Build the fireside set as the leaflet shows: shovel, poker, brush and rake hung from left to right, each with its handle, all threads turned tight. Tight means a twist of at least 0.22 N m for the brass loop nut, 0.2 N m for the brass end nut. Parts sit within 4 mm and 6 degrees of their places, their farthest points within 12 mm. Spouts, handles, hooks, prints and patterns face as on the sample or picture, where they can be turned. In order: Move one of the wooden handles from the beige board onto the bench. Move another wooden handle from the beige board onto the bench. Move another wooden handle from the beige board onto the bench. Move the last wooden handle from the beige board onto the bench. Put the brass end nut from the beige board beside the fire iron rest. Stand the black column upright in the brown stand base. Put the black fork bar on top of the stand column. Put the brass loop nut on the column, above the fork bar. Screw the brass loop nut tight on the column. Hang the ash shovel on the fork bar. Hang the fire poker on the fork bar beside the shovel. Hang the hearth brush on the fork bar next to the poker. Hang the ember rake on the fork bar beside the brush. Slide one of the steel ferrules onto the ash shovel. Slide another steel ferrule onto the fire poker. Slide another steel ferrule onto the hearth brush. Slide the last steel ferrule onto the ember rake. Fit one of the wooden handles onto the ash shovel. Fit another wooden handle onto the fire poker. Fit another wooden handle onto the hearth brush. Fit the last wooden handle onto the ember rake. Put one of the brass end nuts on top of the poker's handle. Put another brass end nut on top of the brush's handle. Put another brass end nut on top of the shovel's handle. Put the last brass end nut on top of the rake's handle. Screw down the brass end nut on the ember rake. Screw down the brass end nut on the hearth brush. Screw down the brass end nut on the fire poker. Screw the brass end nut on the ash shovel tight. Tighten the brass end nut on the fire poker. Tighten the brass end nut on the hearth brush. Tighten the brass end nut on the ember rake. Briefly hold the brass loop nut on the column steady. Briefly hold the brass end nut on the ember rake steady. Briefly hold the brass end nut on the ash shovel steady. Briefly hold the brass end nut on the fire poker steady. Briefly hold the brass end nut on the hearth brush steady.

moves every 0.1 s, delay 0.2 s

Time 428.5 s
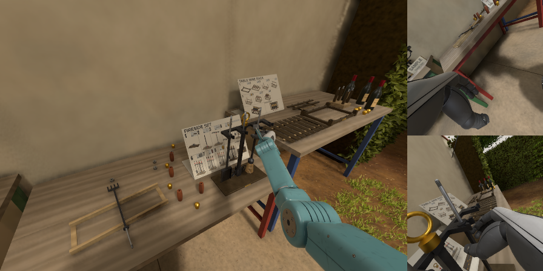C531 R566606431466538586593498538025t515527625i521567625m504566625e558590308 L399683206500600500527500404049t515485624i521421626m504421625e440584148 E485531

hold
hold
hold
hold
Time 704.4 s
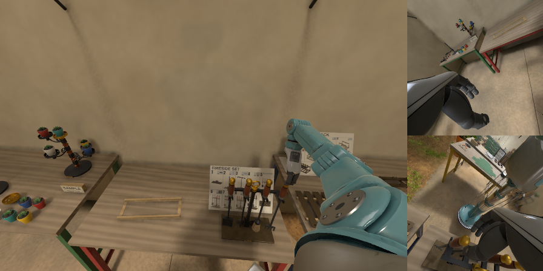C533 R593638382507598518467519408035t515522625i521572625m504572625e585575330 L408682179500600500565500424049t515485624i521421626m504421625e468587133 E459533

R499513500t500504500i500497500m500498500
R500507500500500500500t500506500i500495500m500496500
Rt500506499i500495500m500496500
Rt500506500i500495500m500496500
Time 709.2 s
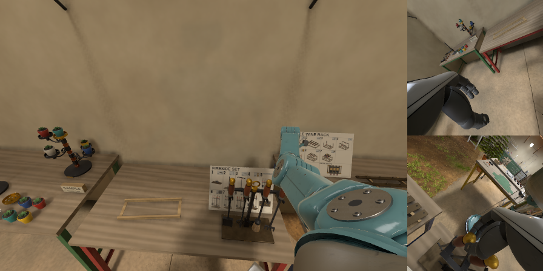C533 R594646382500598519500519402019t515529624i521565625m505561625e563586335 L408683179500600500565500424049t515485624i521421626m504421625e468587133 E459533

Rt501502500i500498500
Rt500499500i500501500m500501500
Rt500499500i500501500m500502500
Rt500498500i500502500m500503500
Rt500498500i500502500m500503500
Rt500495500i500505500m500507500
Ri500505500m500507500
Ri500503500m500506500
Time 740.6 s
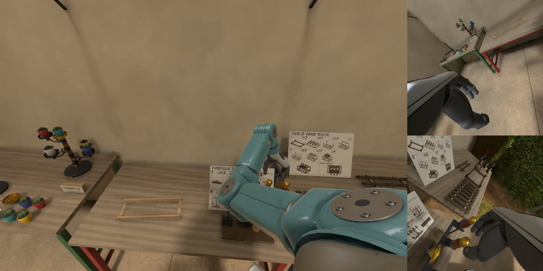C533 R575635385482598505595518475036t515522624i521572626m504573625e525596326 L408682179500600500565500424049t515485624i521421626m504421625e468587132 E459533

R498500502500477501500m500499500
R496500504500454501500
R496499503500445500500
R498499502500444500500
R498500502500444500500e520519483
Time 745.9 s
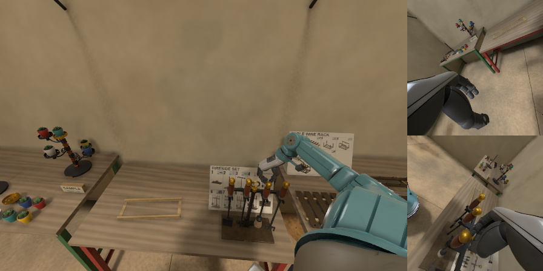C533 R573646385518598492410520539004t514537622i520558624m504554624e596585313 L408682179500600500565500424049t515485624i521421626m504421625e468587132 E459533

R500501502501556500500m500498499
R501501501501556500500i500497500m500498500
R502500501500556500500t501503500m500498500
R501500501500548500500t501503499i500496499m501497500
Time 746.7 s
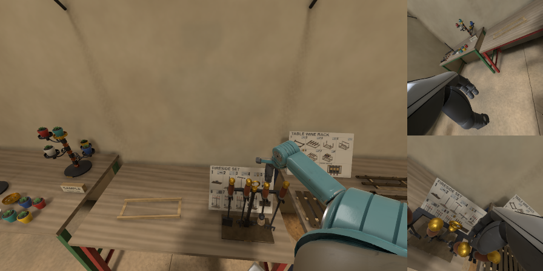C533 R574645386494598482528519594000t515544622i521554624m505550624e594596302 L408682179500600500565500424049t515485624i521421626m504421625e468587132 E459533

R500500500500500500500t500498502i500500501
Rt500499502i500498501
Rt500501501i500496500
Rt500494501i500504500m500507500
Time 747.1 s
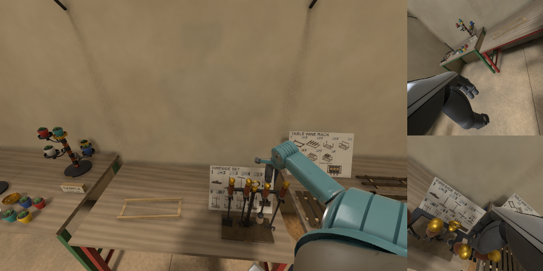C533 R574646386495598482529519594000t515541623i521554625m504551625e594596303 L408682179500600500565500424049t515485624i521421626m504421625e468587132 E459533

Rt500487500i500511500m500512500
Rt500481500i500516501m500515500
Rt500477500i500515500m500515500
Rt500479499
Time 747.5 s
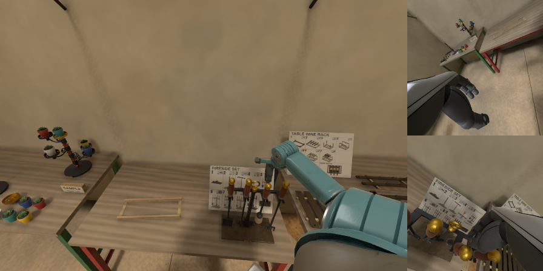C533 R574646386494598482529519594003t515539624i521557625m504557625e593596303 L408682179500600500565500424049t515485624i521421626m504421625e468587132 E459533

Rt500480500
Rt499482501
Rt499483502
Rt499483502
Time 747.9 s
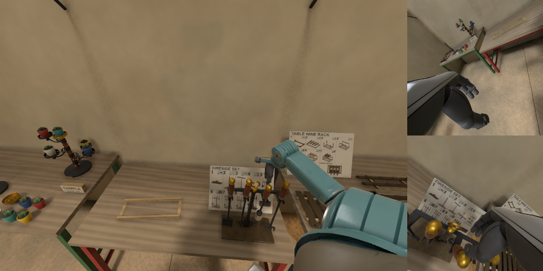C533 R574645386494598482529519594031t516525622i521572625m504571625e593596303 L408682179500600500565500424049t515485624i521421626m504421625e468587132 E459533

hold
Rt499484502
hold
Rt499485502
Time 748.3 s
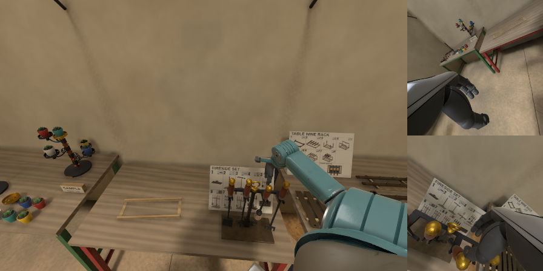C533 R574645387494598482529519594035t515522623i521572625m504572625e593596303 L408682179500600500565500424049t515485624i521421626m504421625e468587132 E459533

hold
Rt500485502
hold
R499501495499495500500t500493501i500499500
R497493496499476500500i500501500m500501500
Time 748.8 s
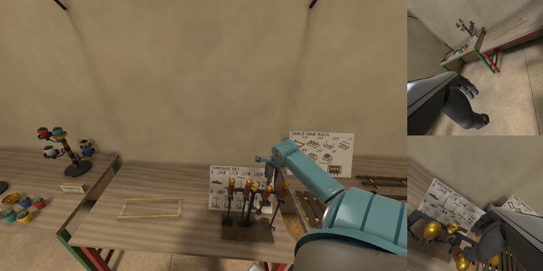C533 R574645387494598482529518594036t515521624i521572625m504572625e593596303 L408682179500600500565500424049t515485624i521421626m504421625e468587132 E459533

R496483496499458500500i500501500
R497477496500449500500t499491501
R498478498500447501500t500498500
R498486500500446501500t500504500
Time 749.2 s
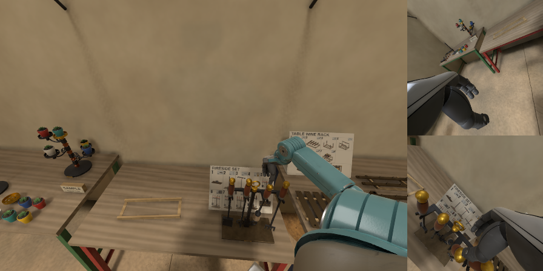C533 R573640386503598480490520597041t515517625i521573625m504573625e598591303 L408682179500600500565500424049t515485624i521421626m504421625e468587133 E459533

R499494499500447500500t500506499i500499500
R500499498500447500500
R500500497500447501500
R500500498500447501500t500501500
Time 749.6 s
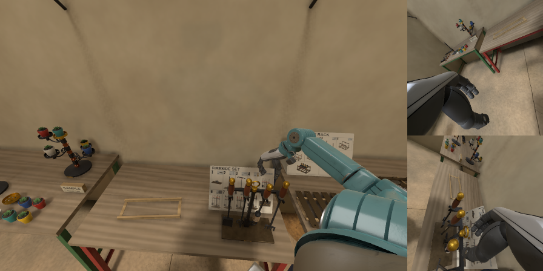C533 R573635385515598487424520562038t515520625i521572625m504573625e601582308 L408682179500600500565500424049t515485624i521421626m504421625e468587132 E459533

R501500498501447500500
R502499498501447500500
R502500497500447500500
R502499498500447500500
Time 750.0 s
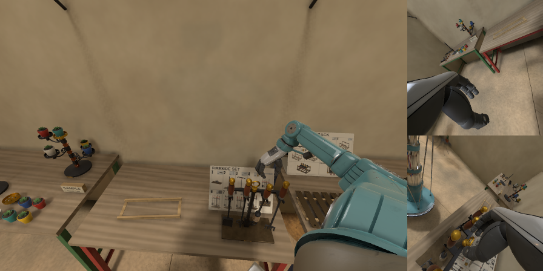C533 R573635385519598502402519491036t515521624i521572625m504573625e597576319 L408682179500600500565500424049t515485624i521421626m504421625e468587132 E459533

R502500499500446500500
R502500499500446500500
R502500499500447500500
R502500500501447500500e493494508
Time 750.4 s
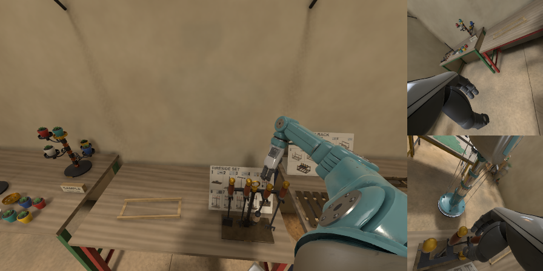C533 R574635384512598514437519425036t515521624i521572625m504573625e587574329 L408682179500600500565500424049t515485624i521421626m504421625e468587132 E459533

R502500501501452500500
R502500501500471500500e500494503
R500500500
R500500500500499500500
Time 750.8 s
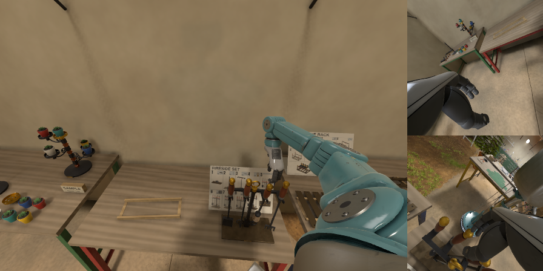C533 R575635385500598519501519402036t515521624i521572625m504573625e583572333 L408683179500600500565500424049t515485624i521421626m504421625e468587133 E459533

hold
R500499500 L500499500
R499494500e499496500 L500494500e489488493
R499486500e499489499 L500486500e480474488
R500479500e499484499 L500479500e479467488
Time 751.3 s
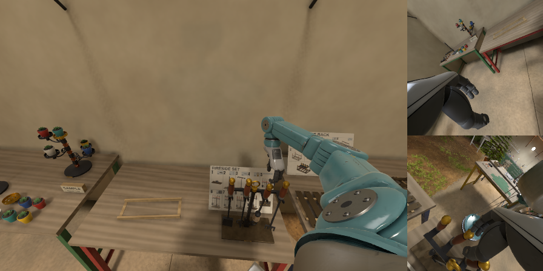C533 R575635385499598519505519402036t515521624i521572625m504573625e584571333 L408682179500600500565500424049t515485624i521421626m504421625e468587132 E459533

R500477500e499482499 L500477500e483468491
R500478500e499482499 L500478500e485471493
R500484500e498484499 L500483500e486475496
R500492500e497492499 L500492501e488485498
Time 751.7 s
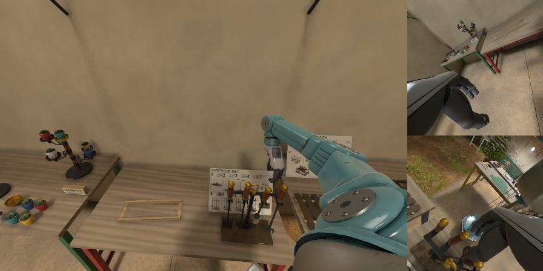C533 R574634385499598519504519402036t515521624i521572625m504573625e583572333 L408681180500600500565500424049t515485624i521421626m504421625e460582128 E459533

Le493494499
L500500500
hold
hold
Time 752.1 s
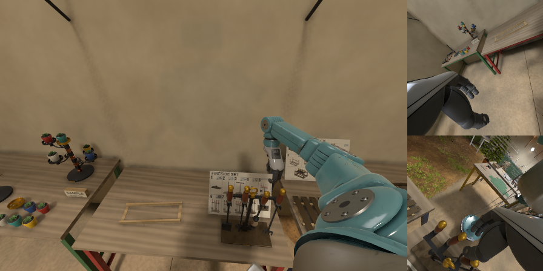C533 R574635385499598519504519402036t515521624i521572625m504573625e582574333 L408683180500600500565500424049t515485624i521421626m504421625e456581127 E459533

hold
B507498500
B519494499
B533490498
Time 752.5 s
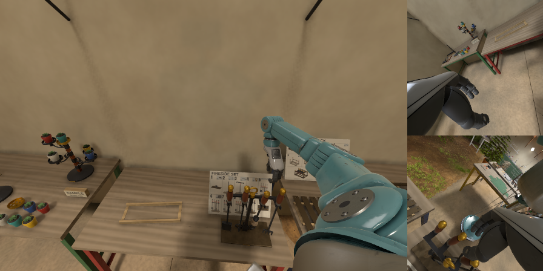C533 R574635385499598519504519402036t515521624i521572625m504573625e582574333 L408682180500600500565500424049t515485624i521421626m504421625e455580127 E459533

B545486497
B553484497
B555483497
B552484497
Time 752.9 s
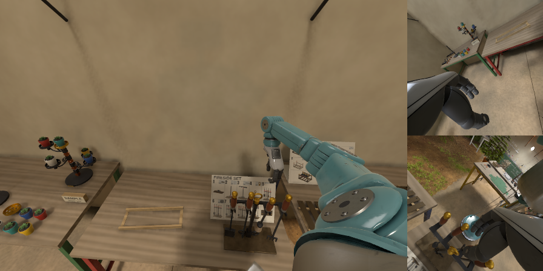C533 R574635385499598519504519402036t515521624i521572625m504573625e582574333 L408682180500600501565500424049t515485624i521421626m504421625e455580128 E459533

B545486497
B535490497
B522494498
B508497500
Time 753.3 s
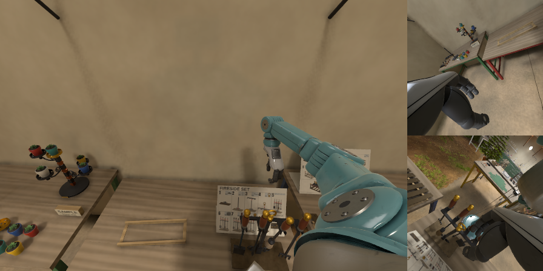C533 R574635385499598519504519402036t515521624i521572625m504573625e582574332 L408682179500600500565500424049t515485624i521421626m504421625e456580126 E459533

hold
hold
hold
hold
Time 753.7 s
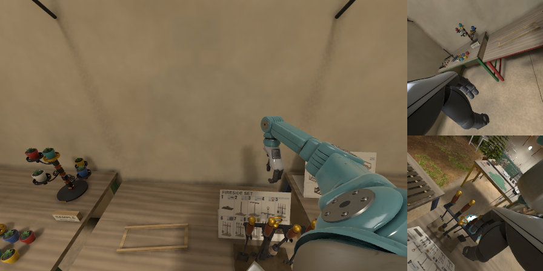C533 R574635385499598519504519402036t515521624i521572625m504573625e582574333 L408682180500600500565500424049t515485624i521421626m504421625e456580127 E459533

hold
hold
hold
R504502491t500499500i500501500m500501500
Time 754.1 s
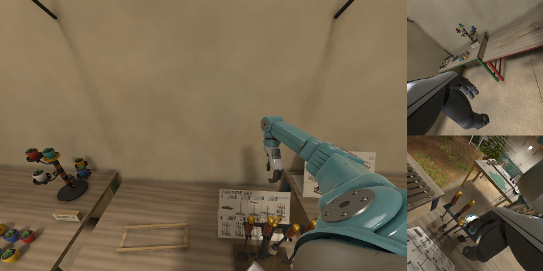C533 R574635385499598519504519402036t515521624i521572625m504573625e582574332 L408682179500600500565500424049t515485624i521421626m504421625e456580127 E459533

R506506482500499500500e525489488
R510509471e536474484
R513510462500499500500e537457485
R515511456500498500500e529442490
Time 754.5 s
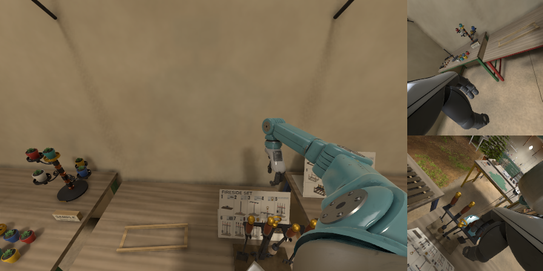C533 R576636381499598519505519402037t515521624i521573625m504573625e587572330 L408682180500600500565500424049t515485624i521421626m504421625e456580127 E459533

R514512454
R513513453499499501500
R514513453499499501500
R516512455
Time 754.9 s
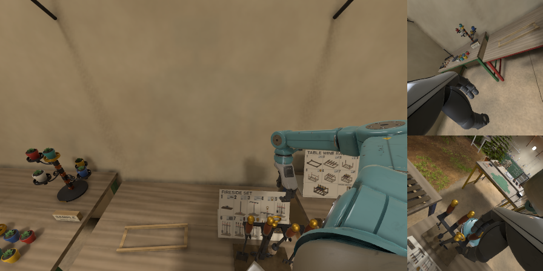C533 R581641364499598520507520402038t515520624i521573625m504574625e598550326 L408682180500600500565500424049t515485624i521421626m504421625e455580127 E459533

R516511459500499500500
R512508468500498500500
R507506478
R503503489
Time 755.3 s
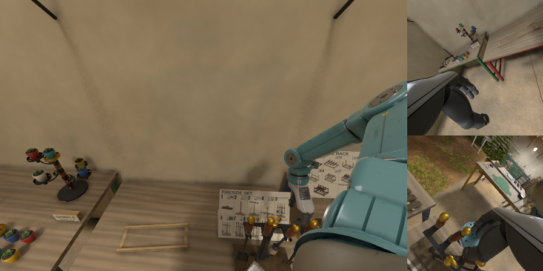C533 R587647345499598520508520402038t515520624i521573625m504574625e596534327 L408682180500600500565500424049t515485624i521421626m504421625e455580127 E459533

hold
hold
hold
R500490500
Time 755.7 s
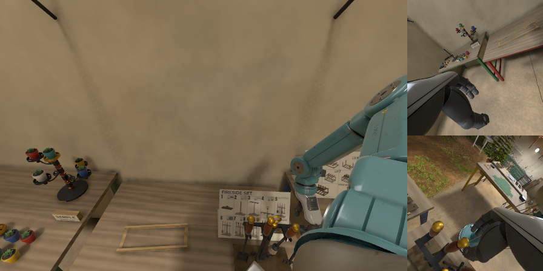C533 R589648339498598520510520402038t515520624i521573625m504574625e596532327 L408682180500600500565500424049t515485624i521421626m504421625e456580127 E459533

R500478500
R500467501
R500462500
R500467500e500474487
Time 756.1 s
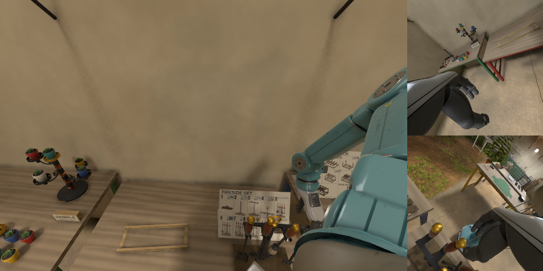C533 R589642339498598520510520402038t515520624i521573625m504574625e595528326 L408682180500600500565500424049t515485624i521421626m504421625e455580127 E459533

R500477500e505485487
R500489500
R500496500
hold
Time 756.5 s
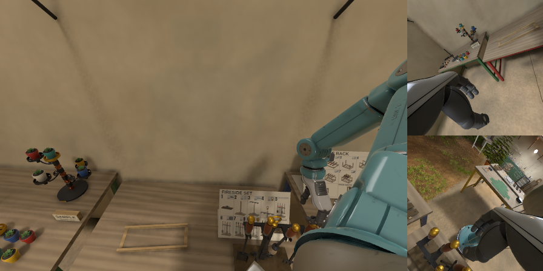C533 R589630339498598520510520402038t515520624i521573625m504574625e595517322 L408682180500600500565500424049t515485624i521421626m504421625e456580127 E459533

hold
hold
R499501500499499501500
R495503500498498501500
